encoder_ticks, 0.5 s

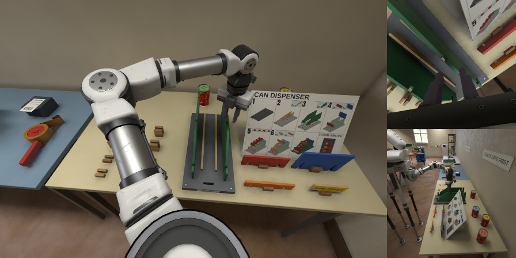R joints -31 105 87 105 74 90 -34, 686 -188 218, -1 0 -100, -64 -77 0, 30. Torso joints 660. Base. Head -5 48. Camera 249 -7 650, 67 -6 -74, -9 -100 0
1697,3243,3035,3238,2891,3068,1656,30,660,0,0,2048,1990,2594

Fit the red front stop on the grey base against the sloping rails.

1856,3240,3030,3241,2892,3067,1749,30,660,0,0,2048,1989,2594
